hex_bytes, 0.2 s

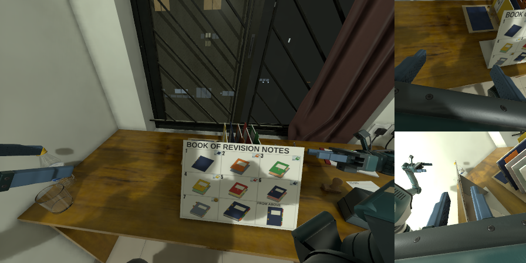R 406 309 332, -98 -2 19, 16 47 87, 36. L -304 195 190, 31 63 71, 90 5 -44, 110. Base. Camera 1308, 0 55 84, 100 0 0

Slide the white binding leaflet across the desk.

7A88188198928A5880AB8800800800800800800000800800800
